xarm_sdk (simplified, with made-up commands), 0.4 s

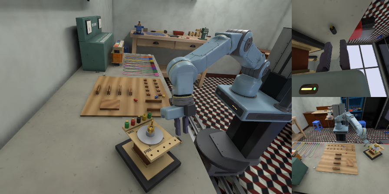R 623 441 49, -14 39 -91, -94 -34 0, 19. Base. Camera 809 784 377, -11 -85 -51, -99 7 9
arm.set_servo_cartesian([623.0, 441.2, 48.9, -179.9, 24.8, -70.1])
arm.set_gripper_position(226)
base.move(0.0, 0.0, 0.0)

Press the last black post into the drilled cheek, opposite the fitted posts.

arm.set_servo_cartesian([622.7, 441.9, 39.4, -180.0, 25.2, -70.0])
arm.set_gripper_position(233)
